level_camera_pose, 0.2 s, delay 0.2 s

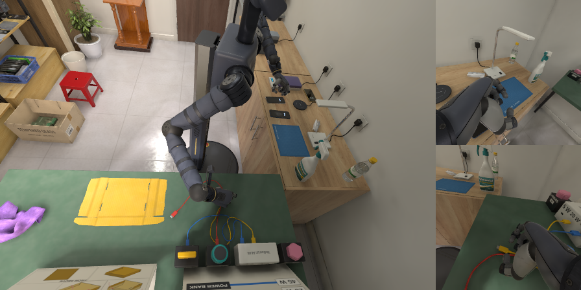R 147 889 356, 12 89 44, 97 -1 -26, 15, tips 17 25 106, 17 68 108, 6 43 74, -10 40 66, -21 39 59. L 480 756 958, -26 64 -72, -94 0 34, 13, tips 18 -27 106, 17 -67 108, 6 -44 74, -10 -40 66, -21 -39 60. Base. Camera 917, 10 81 58, 99 -13 0
R537722339512589544597499474015t500500500i500500500m500500500r500500500l500500500 L620689489474564428406500534013t500500500i500500500m500500500r500500500l500500500 B500500500

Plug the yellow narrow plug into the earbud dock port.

R540729341512589544596499473015r500500499 Lr500500499l500500499
